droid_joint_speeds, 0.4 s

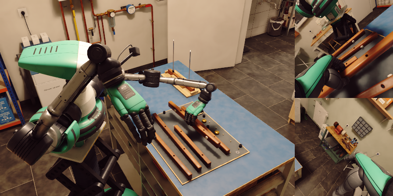R joints 151 50 -96 80 -92 113 -130, 434 -324 592, -1 1 -100, 88 -48 -1, 96, tips 15 -12 123, 21 106 124, 4 106 125, -13 107 122, -28 104 102. L joints 69 40 -56 53 95 -113 -122, 501 315 96, 1 1 -100, 72 69 1, 17, tips 16 -31 124, 21 -63 125, 4 -63 125, -12 -61 122, -28 -60 109. Torso joints 308. Base. Camera 650 -851 1096, -26 77 -58, 95 29 -5

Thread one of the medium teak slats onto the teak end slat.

[-0.01, 0.01, -0.01, -0.02, -0.01, -0.02, -0.02, 0.00, 0.000, 0.000, 0.000, 0.000, 0.000, 0.000, 0.000, 0.000, 0.000, 0.000, 0.000, 0.000, 0.000, 0.000, 0.000, 0.02, -0.03, -0.01, -0.04, -0.01, 0.00, 0.00, 0.98, -0.003, 0.000, 0.000, 0.000, 0.000, 0.000, 0.000, 0.003, 0.000, 0.000, 0.000, 0.000, 0.000, 0.000, 0.000, 0.000, -0.099, 0.099, 0.000]
